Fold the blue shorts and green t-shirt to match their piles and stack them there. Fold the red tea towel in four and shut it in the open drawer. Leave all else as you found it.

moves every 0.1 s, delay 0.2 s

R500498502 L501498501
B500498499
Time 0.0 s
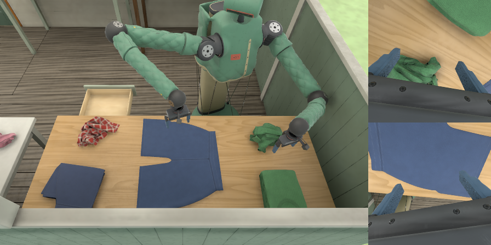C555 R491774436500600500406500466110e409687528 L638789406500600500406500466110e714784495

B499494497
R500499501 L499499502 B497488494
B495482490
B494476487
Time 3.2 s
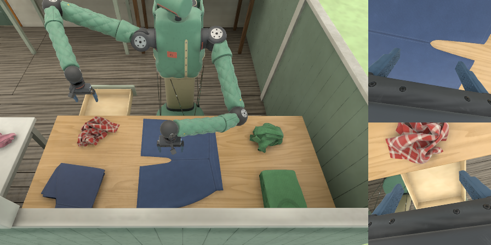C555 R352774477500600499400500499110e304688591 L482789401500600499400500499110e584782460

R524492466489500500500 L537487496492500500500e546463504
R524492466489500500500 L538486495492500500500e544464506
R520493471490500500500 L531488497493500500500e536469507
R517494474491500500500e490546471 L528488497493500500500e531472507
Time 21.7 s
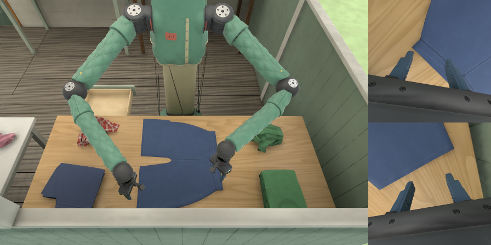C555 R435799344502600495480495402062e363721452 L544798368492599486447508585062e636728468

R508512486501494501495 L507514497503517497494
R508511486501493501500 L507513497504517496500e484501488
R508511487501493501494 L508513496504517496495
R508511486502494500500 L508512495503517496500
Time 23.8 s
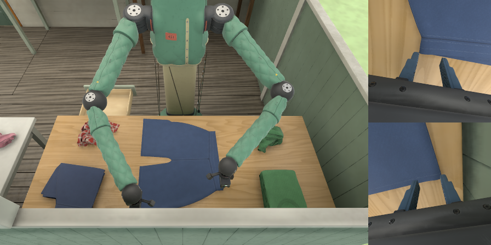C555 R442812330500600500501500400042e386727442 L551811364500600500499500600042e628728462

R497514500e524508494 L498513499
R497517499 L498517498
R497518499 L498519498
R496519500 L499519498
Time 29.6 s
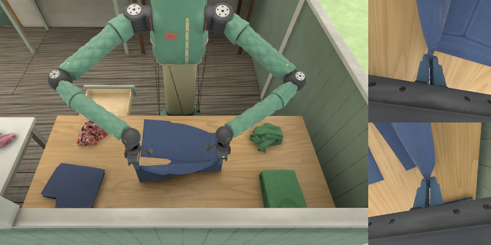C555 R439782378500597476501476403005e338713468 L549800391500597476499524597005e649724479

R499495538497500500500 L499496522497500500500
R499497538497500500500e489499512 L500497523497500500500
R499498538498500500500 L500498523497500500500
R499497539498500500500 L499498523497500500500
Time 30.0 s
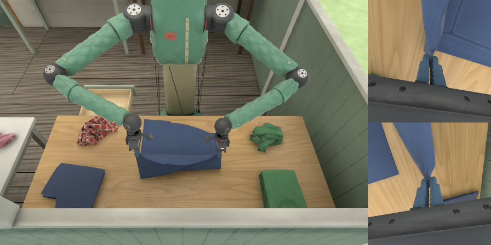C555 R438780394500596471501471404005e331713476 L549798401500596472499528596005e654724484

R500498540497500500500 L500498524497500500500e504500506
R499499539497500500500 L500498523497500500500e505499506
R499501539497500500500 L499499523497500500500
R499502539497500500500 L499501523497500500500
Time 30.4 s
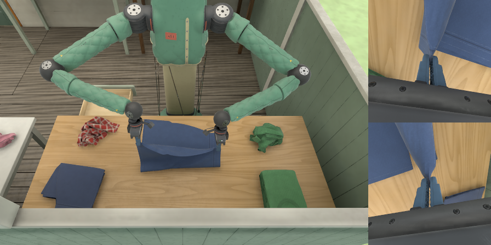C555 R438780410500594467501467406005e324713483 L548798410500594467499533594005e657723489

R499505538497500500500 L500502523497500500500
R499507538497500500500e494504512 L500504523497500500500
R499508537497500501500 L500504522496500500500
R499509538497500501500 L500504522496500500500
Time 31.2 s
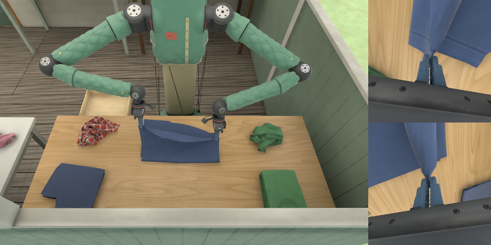C555 R437787442500591458501458409005e316718497 L548802429500591458499542591005e662727498

R499519532496500500500e497511511 L500510520496500500500
R499521531496500500500 L500512519496500500500
R499523529496500500500 L500512517496500500500
R500525527496500500500 L500513516496500500500
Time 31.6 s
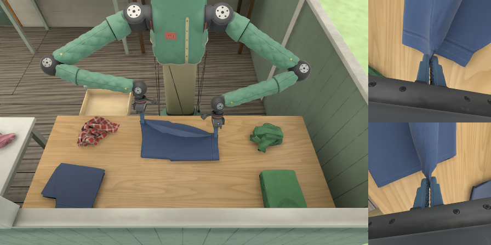C555 R436795456500588453501453412005e314723503 L548807437500588453499547588005e664730503

R500521521497500500500 L500511513497500500500e499507503
R500515515498500500500 L499509509497500500500e497505499
R500508509
R500503504 L500501502
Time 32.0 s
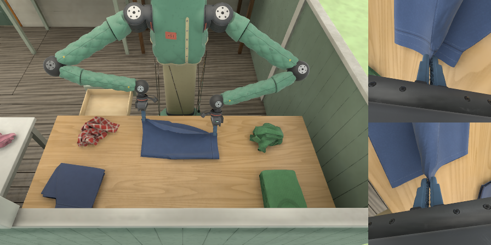C555 R436805465501586449501449414005e314730508 L547812442500586449499551586005e664733505

hold
R500498500499500501500
hold
hold
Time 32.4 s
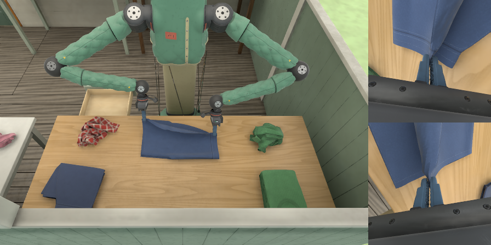C555 R436806465500586449501449414005e314730508 L547813442500586449499551586005e664733505

hold
hold
L501499501
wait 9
R500504503499500500500 L500501502498500500500
R500510505497500500500 L500504503495500500500
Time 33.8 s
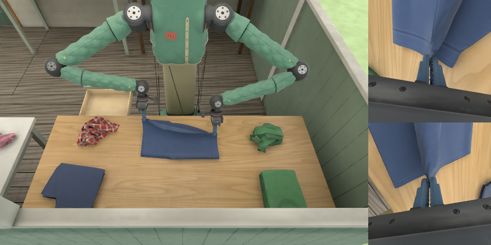C555 R436806465500586449501449414005e314730508 L548813442500586449499551586005e664733505

R500516507496500500500 L501507505492500500500
R500520508495500500500 L501509506489500500500
R500522508494500500500e504512502 L501510506488499500500
R500521507494500500500 L500510506489499500500
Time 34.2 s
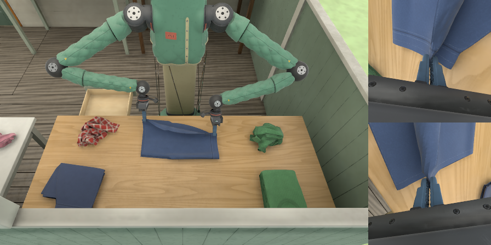C555 R436811467500584445501445416005e315735510 L548815443500581442499558581004e664737508

R500517506495500500500 L500509505491500500500
R500512505497500500500 L500506504493500500500
R500506504 L500502502
R500502502499500500500
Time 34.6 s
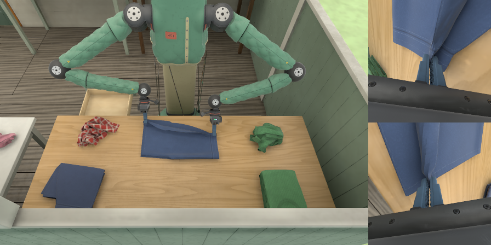C555 R436820469500579439501439421005e316739511 L548820445501572431499569572004e664742512

hold
hold
hold
hold
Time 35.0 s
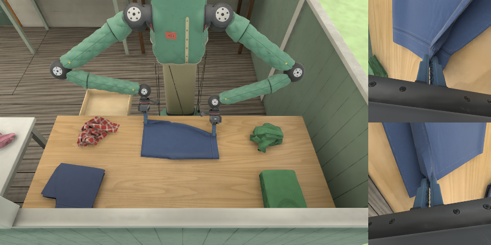C555 R436821470500579438501438421005e316740511 L548820446501571429499571571004e663742512

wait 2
L501499501500500500510
L501499500500500500503
R500498501500500500510 L500499501500500500504
R500498501500500500509 L500498501
R500498501500500500518 L500497502499500500517
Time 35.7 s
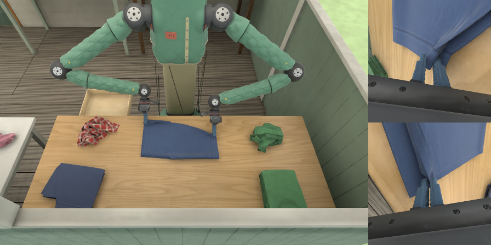C555 R436821470500579438501438421005e316740512 L548820445501571430499570571006e664742512

R500497502 L500497502
R500496504502500500510 L500496504500500500504
R500495506505500500500 L500494506
R500493508507500500503 L500491509500500500503
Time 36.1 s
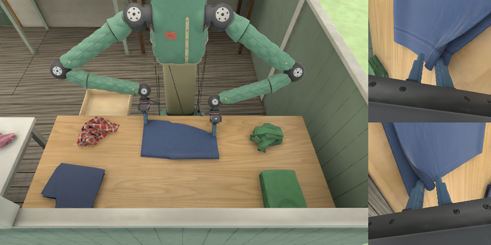C555 R436820470500580439501439420027e316739512 L548819446501571429499571571027e664742512

R500491509507500500500 L500489512
R500491509506500500500 L500488512
R500492509505500500500 L500490510
R500494506503500500500 L500493506
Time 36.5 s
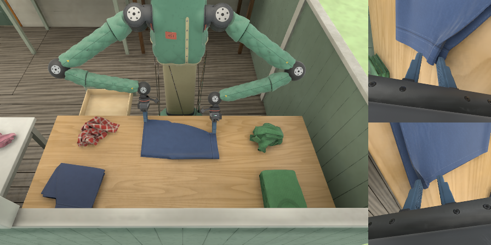C555 R436817474500585447501447415030e315737511 L548815450501571429499571571030e665741514

L500496503
R500499501500500500503 L500498501500500500503
hold
hold
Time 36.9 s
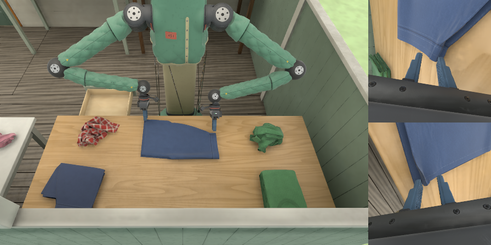C555 R436816475500586450501450414030e315736511 L548814452501571429499571571030e666740515

hold
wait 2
R500496496501500500493 L500499496504500500493
R499494490502500500482 L499500490508500500482
R499494485502500500500 L498501484512500500500e495489479
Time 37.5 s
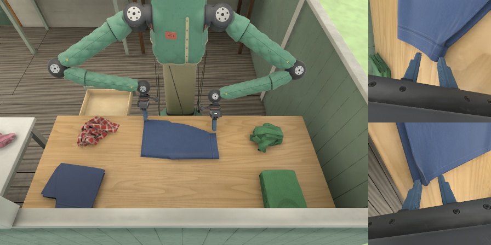C555 R436816475500587450501450413033e315735511 L548814452501571430499570571033e665740514

R498496484502500500495 L498502483515500500480e494488477
R498502485 L499504484513500500500
R499510488501500500500 L499508487509500500500
R500516492e505504492 L499513491505500500500
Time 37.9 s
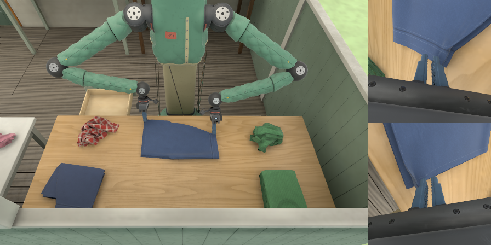C555 R435815467500588453501453412009e315733509 L547816444501584445499555584010e664736506

R500518496e505505493 L500515494503500500500
R500513502 L500510501
R500506509500500500503 L500504509500500500503
R500502515500500500503 L500501516500500500503
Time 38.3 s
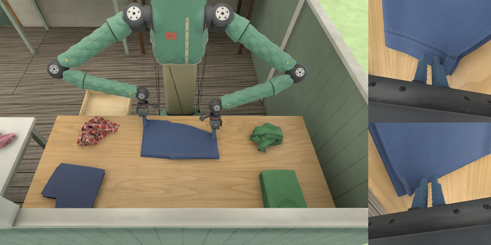C555 R435821465500588453501453412009e316735507 L547821440501587450499550587010e662737504

R500501520500500500503 L500501520500500500503
R500501521500500500497 L500500520500500500496
R500501521501500500500 L500500519
R500500520502500500500 L500500519
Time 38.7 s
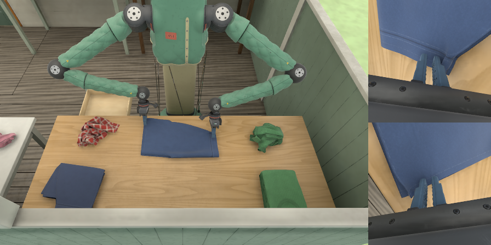C555 R435822471500588453501453412006e315737510 L547822447500587450499550587006e663739507

R500500519502500500500 L500500519
R500500515503501500500 L500499515
R500498510505502500500e501497495 L500497511502500500500
R503490504510503499500e502491488 L501489508504500500500e501491495
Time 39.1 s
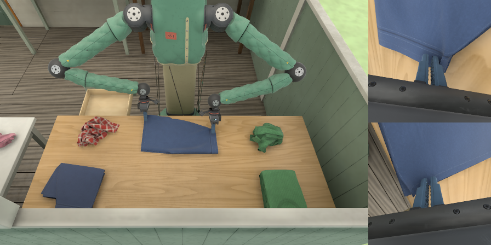C555 R435823479500589455501455411006e315738512 L547822454500587450499550587007e664740510

R506482500514505498500 L501480505505500500500
R507478497513505498500 L500477503505500500500
R506481497510504499500 L500481502504500500500
R504488499505502499500 L500488502
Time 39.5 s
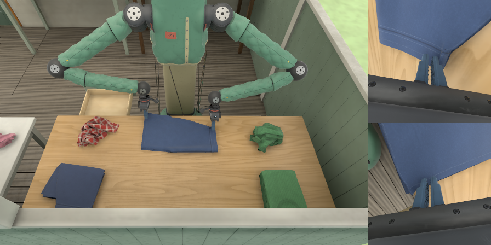C555 R436818480500595469495469405006e316734508 L547816457500589455499545589007e665735509

L500494502501500500500
hold
hold
hold
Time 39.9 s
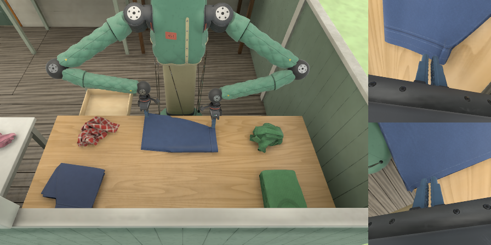C555 R438814479500597476492476403006e316733506 L547812457500591458498542591007e666734509

hold
hold
R501500500
L500499501
hold
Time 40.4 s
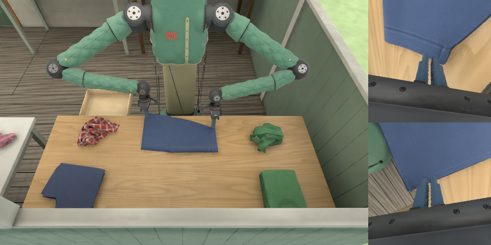C555 R438814479500597475492476403006e316733506 L547813457500591458498542591007e666734509

hold
R509496499501504500503 L500498496501504499500
R520494497502508499506 L500496491503508497506
R532492493503512498500 L501495485504512496500
R540490491503515497504e535523462 L501494481505515496505
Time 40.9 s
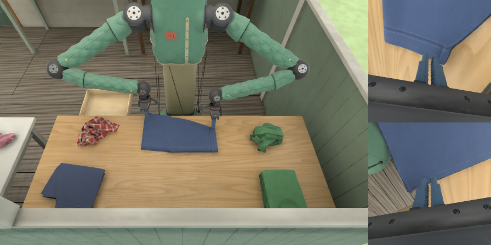C555 R440813478500597476489476403012e320736502 L547812456500591459502541591007e665733507

R545489491503516497500e540524459 L501494480506516495500
R545490491504517497505e542525463 L501494481506516495505
R544492492504517497500e543525467 L500494482506516495500
R543493492503517497504 L500495484506516495504
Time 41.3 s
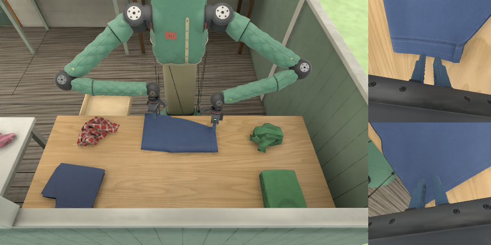C555 R458810474499598481467482407021e335746486 L547811448498594466525533591022e664727502

R542493493503516497500 L500496485506516495500
R543494492504517497505 L500496485506517494505
R543496492504517497500 L500497486506517494500
R543498493503517497500 L500498487506516495500
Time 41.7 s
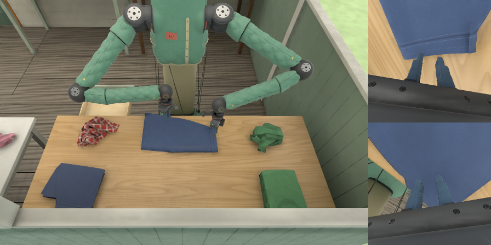C555 R476807471499599487444489418030e354757476 L548809440498597476548522585031e662723496

R541499493502517498500e543520484 L499498488505517496500e490491484
R540499493501516499505 L499499489504517498504e492491486
R541500493501516499500 L499499488503518498500
R541501493501516499500 L498500489503518498503
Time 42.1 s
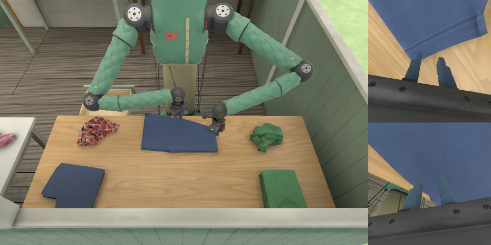C555 R495807467499600492425494434035e373766469 L548809434499599484569512571035e659719490

R541502493502516499500 L498500490503518498500
R540503493502516499505e542509488 L498501490503518499500
R540503493501516499500e541505488 L499501490503518499500
R540503493501516499500e540501487 L499502491503518498505
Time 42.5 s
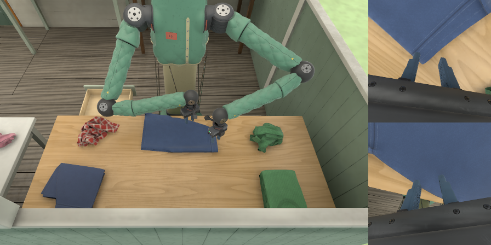C555 R513808464498600496411497454040e392773466 L548810429498599489586507551038e657717486

R539505494501516499500e539504492 L499503492503517498500
R539506494501516499504e540509497 L499503493504517498500
R539507495501516498500 L499503493504518498500
R538507495501515498500 L499504494503518498504
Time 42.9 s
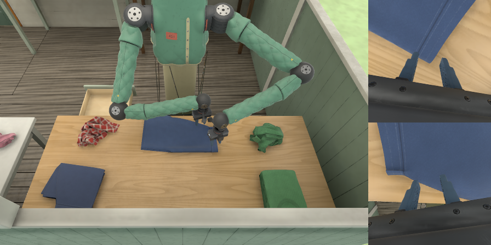C555 R530811461498600498403498476044e409776463 L548812425498600495596503527043e654715482

R531506496501512499500 L499504496502514499500
R522504497500509499500 L499502499502510499500
R510502499500505499500 L499500500
hold
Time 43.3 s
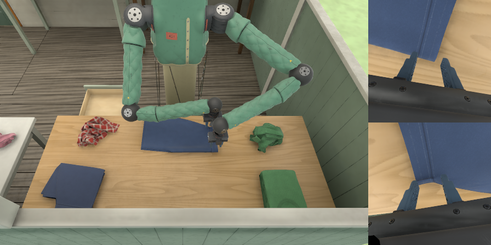C555 R545814458499600500400499496044e422780465 L548814422499600500600501504047e652715479

R499498501
hold
hold
hold
